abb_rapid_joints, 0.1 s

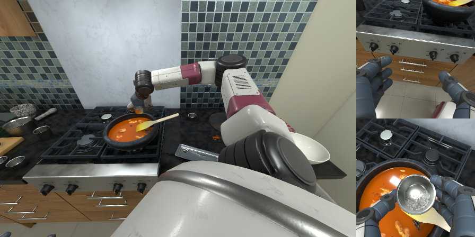R joints 121 65 56 108 63 63 -21, 607 -417 1142, 60 -20 -77, -32 -95 0, 55, tips 0 -37 145, 23 34 147, 0 36 147, -23 30 146. L joints 55 66 99 138 27 35 -45, 442 102 1039, 56 -64 -53, -75 -66 0, 83, tips 0 51 145, 23 -50 147, 0 -50 147, -23 -50 147. Torso joints 310. Camera 92 -72 1472, 48 -67 -57, -81 -58 0
T_ROB_R: MoveAbsJ [120.9,65.3,56.3,108.5,63.2,62.8,-20.9], vmax, fine, tool0;
T_ROB_R: g_MoveTo 55.3;
T_ROB_R: Set_thumb [0.0,-36.7,144.8];
T_ROB_R: Set_index [23.0,33.6,146.7];
T_ROB_R: Set_middle [0.0,36.4,146.9];
T_ROB_R: Set_ring [-23.0,29.8,145.7];
T_ROB_L: MoveAbsJ [55.4,65.9,98.8,138.4,26.8,35.1,-45.3], vmax, fine, tool0;
T_ROB_L: g_MoveTo 83.4;
T_ROB_L: Set_thumb [0.0,51.0,145.3];
T_ROB_L: Set_index [23.0,-49.8,146.8];
T_ROB_L: Set_middle [0.0,-50.0,147.1];
T_ROB_L: Set_ring [-23.0,-50.1,146.9];
Set_torso [309.9];

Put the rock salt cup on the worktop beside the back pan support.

T_ROB_R: MoveAbsJ [121.6,69.1,55.1,101.6,66.6,57.2,-33.3], vmax, fine, tool0;
T_ROB_R: g_MoveTo 40.2;
T_ROB_R: Set_thumb [0.0,-27.9,143.5];
T_ROB_R: Set_index [23.0,29.4,146.3];
T_ROB_R: Set_middle [0.0,28.5,145.9];
T_ROB_R: Set_ring [-23.0,28.7,146.1];
T_ROB_L: MoveAbsJ [55.4,65.9,98.8,138.4,26.7,35.2,-45.2], vmax, fine, tool0;
T_ROB_L: g_MoveTo 83.8;
T_ROB_L: Set_thumb [0.0,51.4,145.3];
T_ROB_L: Set_index [23.0,-49.6,147.2];
T_ROB_L: Set_middle [0.0,-49.7,147.1];
T_ROB_L: Set_ring [-23.0,-50.5,146.9];
